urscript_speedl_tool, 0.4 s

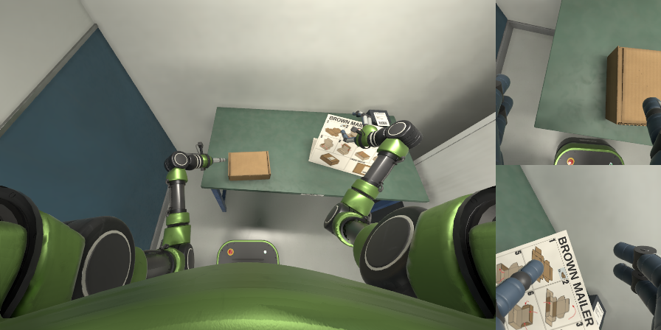R 455 615 535, -10 40 91, 39 -83 41, 69, tips 0 -44 145, 12 43 147, -12 43 147. L -196 794 448, 3 86 51, 100 -5 2, 126, tips 0 75 145, 12 -74 147, -12 -74 147. Base. Head 0 62. Camera 981, 0 88 47, 100 0 0

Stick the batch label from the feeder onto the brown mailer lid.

speedl(in_tool([0.000, 0.000, 0.001, 0.00, 0.00, -0.01]), a=5) # right
rq_move(114) # right
set_thumb([0.000, 0.000, 0.000]) # right
set_index([0.000, 0.000, 0.000]) # right
set_middle([0.000, 0.000, 0.000]) # right
speedl(in_tool([0.001, 0.000, 0.001, -0.01, 0.01, -0.01]), a=5) # left
rq_move(0) # left
set_thumb([0.000, 0.000, 0.000]) # left
set_index([0.000, 0.000, 0.000]) # left
set_middle([0.000, 0.000, 0.000]) # left
set_base([0.107, -0.114, 0.040])
set_head([0.00, 0.00])
